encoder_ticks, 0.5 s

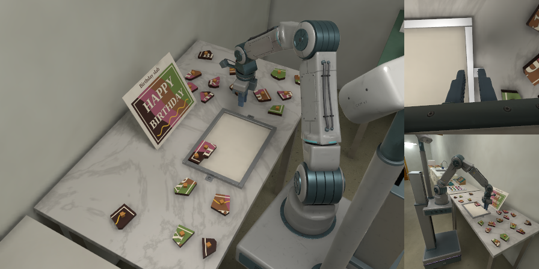R joints 50 35 24 101 -18 48 -31, 495 -277 87, 0 0 -100, 22 -97 0, 19. Torso joints 541. Base. Camera -106 705 1124, 43 -53 -73, -78 -63 0
2620,2450,2320,3200,1840,2589,1698,19,541,0,0,2048

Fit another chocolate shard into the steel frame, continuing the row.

2629,2537,2207,3009,1914,2663,1954,19,541,0,0,2048
